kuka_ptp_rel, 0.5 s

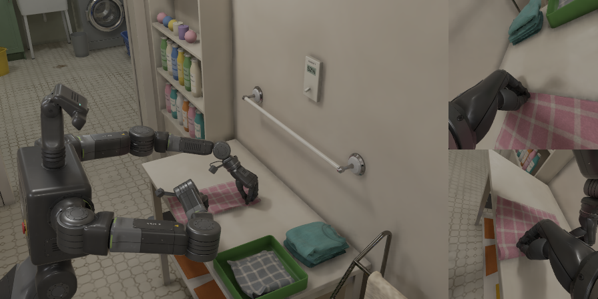R joints 89 25 -97 104 55 -46 36, 483 45 755, 3 4 -100, 58 81 5, 0, tips 14 50 122, 22 50 125, 4 51 125, -12 47 122, -28 49 109. L joints 89 10 -91 38 110 -46 -39, 705 36 755, 3 -4 -100, -57 82 -5, 0, tips 14 -48 122, 23 -51 126, 4 -50 125, -12 -47 122, -27 -49 109. Torso joints 184. Base. Camera 1 -1249 1841, 37 78 -50, 90 -44 -2

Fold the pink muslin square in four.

R: PTP_REL {A1 -0.28, A2 0.15, A3 -0.03, A4 0.56, A5 -0.65, A6 -0.19, A7 0.54}
L: PTP_REL {A1 0.71, A2 0.96, A3 -2.74, A4 2.01, A5 1.90, A6 1.38, A7 0.80}
